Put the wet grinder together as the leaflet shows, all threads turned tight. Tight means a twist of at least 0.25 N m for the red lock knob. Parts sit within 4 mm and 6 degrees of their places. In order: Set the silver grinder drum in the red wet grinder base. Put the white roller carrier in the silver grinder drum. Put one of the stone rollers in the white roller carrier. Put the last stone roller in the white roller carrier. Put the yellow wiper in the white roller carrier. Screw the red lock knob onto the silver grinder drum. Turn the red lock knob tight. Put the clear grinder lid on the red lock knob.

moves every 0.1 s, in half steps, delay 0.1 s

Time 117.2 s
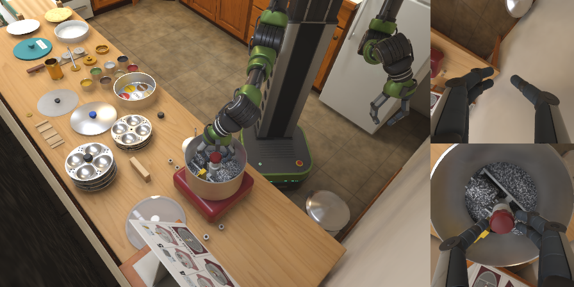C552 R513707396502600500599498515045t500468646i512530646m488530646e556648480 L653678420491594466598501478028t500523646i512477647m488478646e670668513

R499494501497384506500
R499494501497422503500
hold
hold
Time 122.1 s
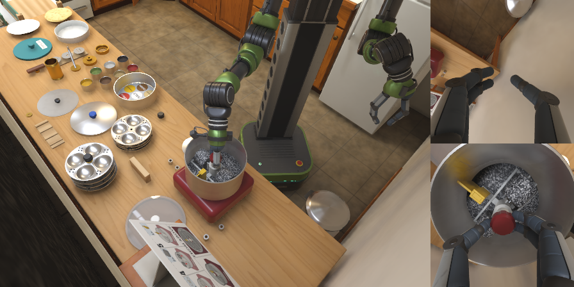C552 R513707396501600500499500600034t500474646i512524646m488525646e550656492 L653678420491594466598501478028t500523646i512477647m488478646e670668513

R503496503t500507498i500497499m500495499
R503496503500498500500t500505498m500495499
R503496503500486500500t500502500i500499500m500498500
R504496504500468500500t500499500i500501500m500501500
R504496504500438500500t500498500i500502500m500502500
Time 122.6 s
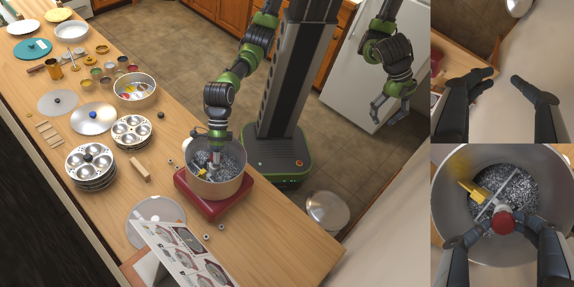C552 R513707396501600500498500600035t500474645i512525646m488526646e550656492 L653678420491594466598501478028t500523646i512477647m488478646e670668513

R504496504500408500500t500497500i500503500m500503500
R504496504500378500500t500497500i500503500m500503500
R503496503497358500500t500497500
R503496503496348501500t500497500
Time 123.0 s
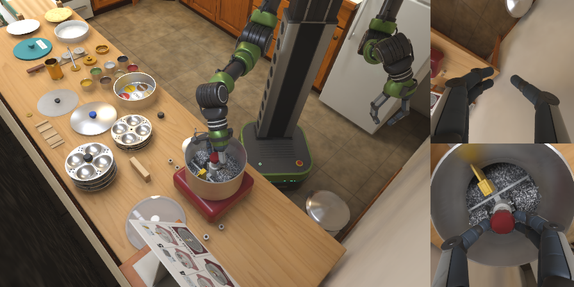C552 R514707396500600502457499590041t500471646i512528646m488529647e546652488 L653678420491594466598501478028t500523646i512477647m488478646e670668513

R504494504492344503500i500501500
R506494506486342509500t500499500
R509494508483340514500
R510494510483340520500
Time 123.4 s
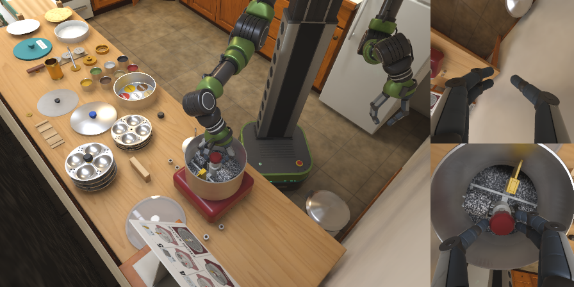C552 R513707396497600498404498529044t500468646i512530646m488530647e539638479 L653678420491594466598501478028t500523646i512477647m488478646e670668513

R509494511486342523500
R507494510493342527500
R506494508498344528500
R504496507506344528500
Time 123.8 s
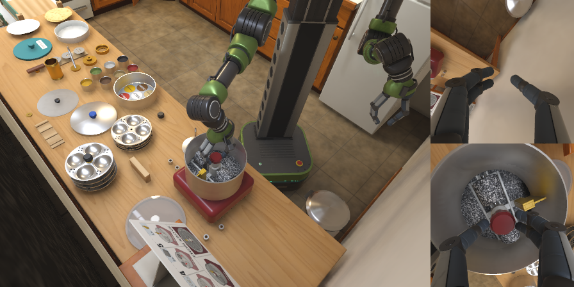C552 R513707397492598484417485447044t500468646i512530646m488530647e540631473 L653678420491594466598501478028t500523646i512477647m488478646e670668513

R504494507512344528500
R503494506519344527500
R503494506522344524500
R501494504526342519500
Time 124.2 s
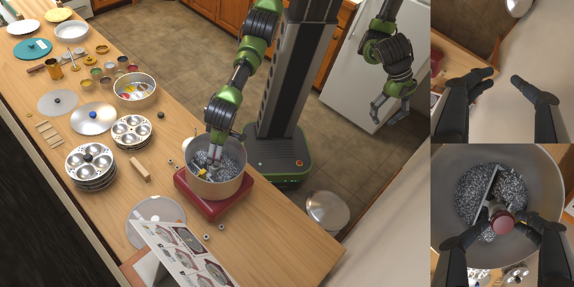C552 R513707397493598481487480403044t500468646i512530646m488530647e546630470 L653678420491594466598501478028t500523646i512477647m488478646e670668513

R500494503528342514500
R499496501531342508500
R499496501530340504500
R499496501523340505500
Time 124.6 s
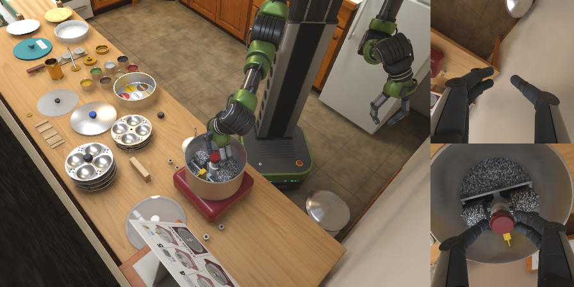C552 R513707396498599490567494426044t500468646i512530646m488530647e552635471 L653678420491594466598501478028t500523646i512477647m488478646e670668513

R500496503513340504500
R500496506504342504500
R500496506501344504500
R500494506499360504500
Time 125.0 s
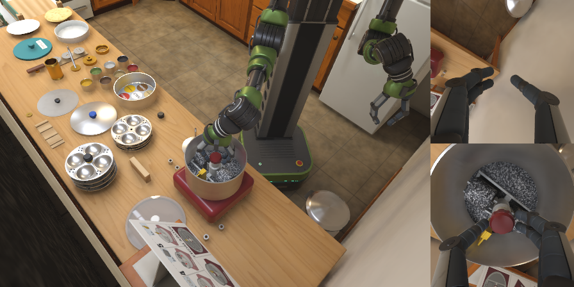C552 R513707396502600500600498503044t500468646i512530646m488530647e556648480 L653678420491594467598501478028t500523646i512477647m488478646e670668513

R500494503497384506500
R499496501497422503500
hold
hold
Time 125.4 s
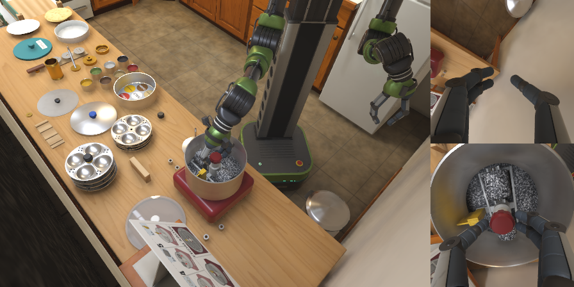C552 R513707396500600500576500565044t500468646i512530646m488530647e556656489 L653678420491594466598501478028t500523646i512477647m488478646e670668513

hold
hold
hold
Rt500505500i500497500m500496500
Ri500496500m500495500
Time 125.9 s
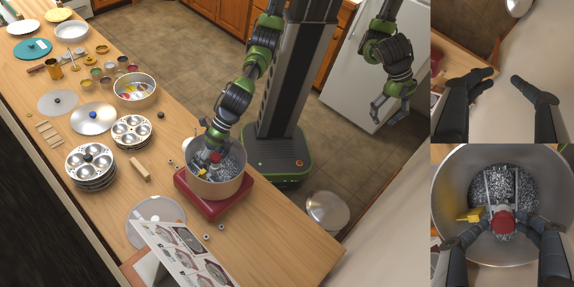C552 R513707396500600500571500571044t500468646i512530646m488530647e555657490 L653678420491594466598501478028t500523646i512477647m488478646e670668513

Rt500506500i500496500m500495500
Rt500506500i500496501m500499500
Rt500506500i500496501
Rt500501500i500499500m500499500
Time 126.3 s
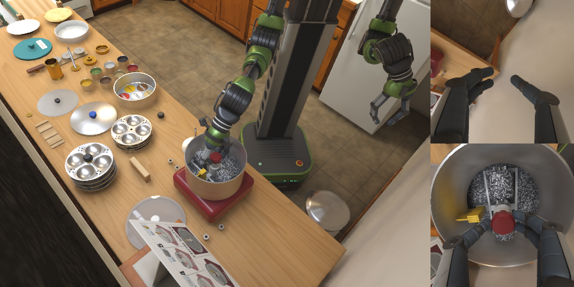C552 R513707396500600500571500571036t500474646i512526646m488527647e555657490 L653678420491594466598501478028t500523646i512477647m488478646e670668513

Rt500507497i500495498m500493498
Rt500513495i500490497m500488497
R503496503499504501500t500518493i500487496m500485496
R503496503500528500500
R503496503500558500500i500487496
R503496506500596500500m500486496
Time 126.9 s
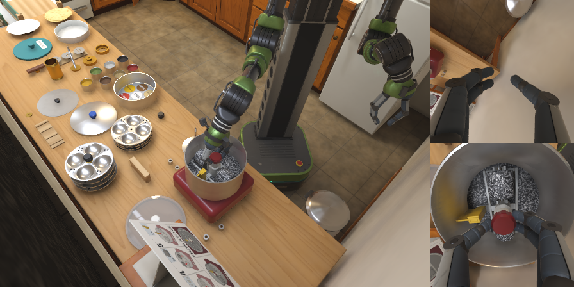C552 R513707396500600500573500568032t500476645i512525646m488526646e555657490 L653678420491594466598501478028t500523646i512477647m488478646e670668513

R503498506500626500500
R503498506500646503500
R503496506500654503500
R503496506492658503500
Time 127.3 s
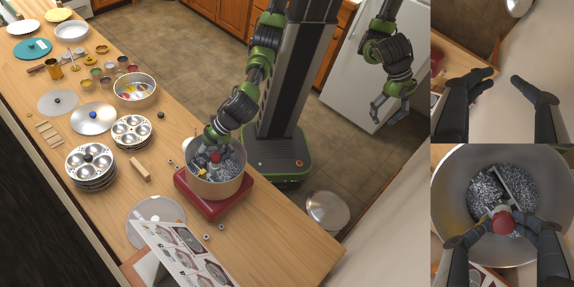C552 R513707396502600500599498516032t500476645i512524646m488526646e556650482 L653678420491594466598501478028t500523646i512477647m488478646e670668513

R504496507483658503500
R506498508476658502500
R504498510475658498500
R504498507474658492500
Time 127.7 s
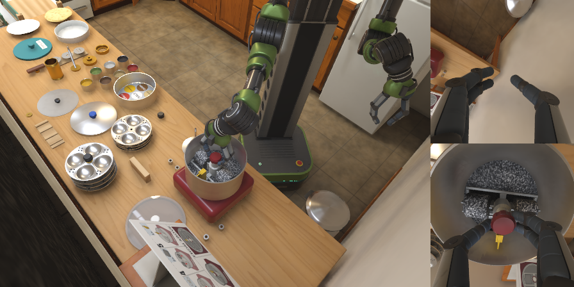C552 R513707397498600492577496437032t500476645i512524646m488525646e553637472 L653678420491594466598501478028t500523646i512477647m488478646e670668513

R504498507476658485500
R506498506478656479500
R504496504483656475500
R504496501485656472500t500515496i500486495m500485495
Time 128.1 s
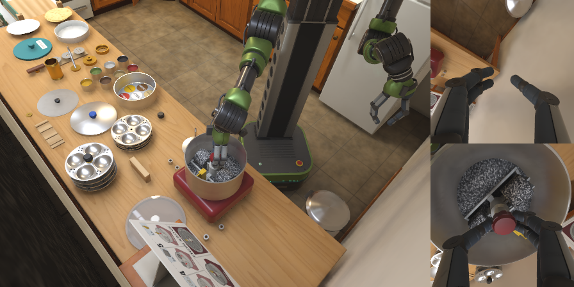C552 R514708397492598482503482402032t500477644i512525647m488526647e548630469 L653678420491594466598501478028t500523646i512477647m488478646e670668513

R503496500490656470500
R503494500494656469500
R501494499500656469500
R501496499507658470500
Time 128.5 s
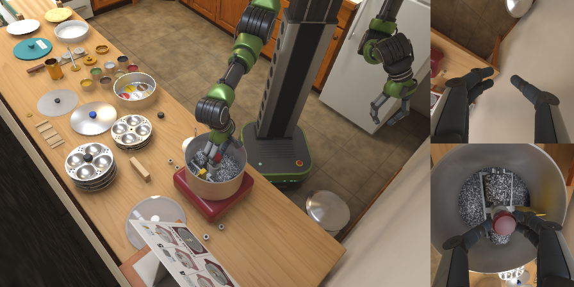C552 R514708397491598484427483434032t500477644i512525647m488526647e541629471 L653678420491594466598501478028t500523646i512477647m488478646e670668513

R501496499512658473500
R501496499514660477500
R501496499512658481500i500488496m500488497
R503496500505652486500
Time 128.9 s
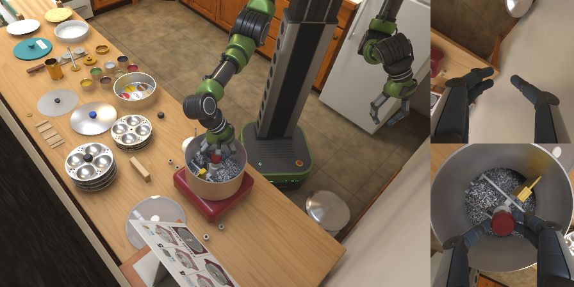C552 R514707396495600496401496511032t500475645i512524646m488524645e539635476 L653678420491594466598501478028t500523646i512477647m488478646e670668513

R501496501501644490500
R503496503497632494500
R504496504497618497500
R507498507497600497500t500518495i500491498m500486497
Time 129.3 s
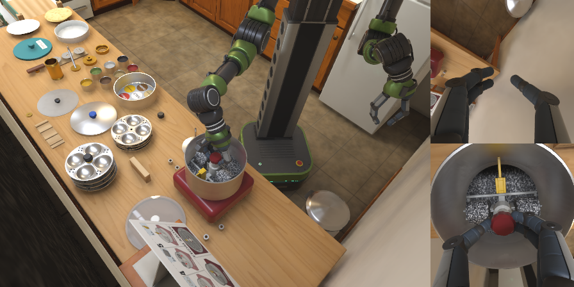C552 R513707395499600501437498578032t500475645i512522645m488526646e543648485 L653679419491594467598501478028t500523646i512477647m488478646e670668513

R511498508497582497500
R513496507497554500500m500484496
R510498504497532500500
R506498503
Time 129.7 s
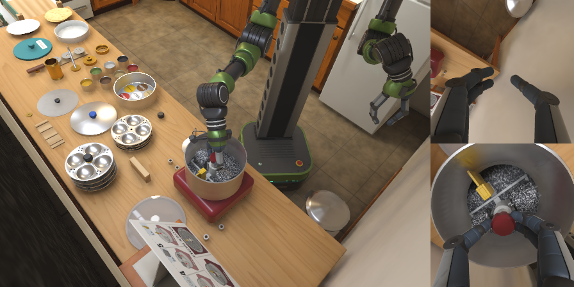C552 R513707396501600500478500598032t500475645i512522646m488526647e548655491 L653678420491594466598501478028t500523646i512477647m488478646e670668513

hold
hold
hold
Rt500513496i500492498m500489497
Rt500505499i500497499m500496499
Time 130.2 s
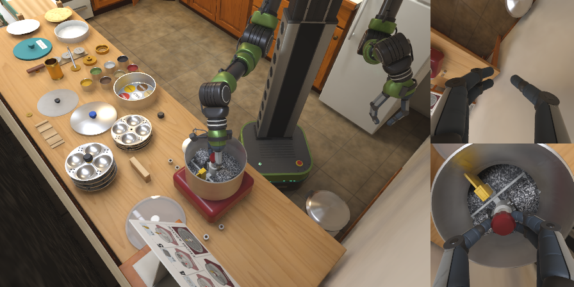C552 R513707396500600500483500599032t500475645i512523646m488526647e549655491 L653678420491594466598501478028t500523646i512477647m488478646e670668513

Rt500499500i500501500m500501500
Rt500498500i500502500m500502500
Rt500497500i500503500m500503500
Rt500496500i500503500m500504500
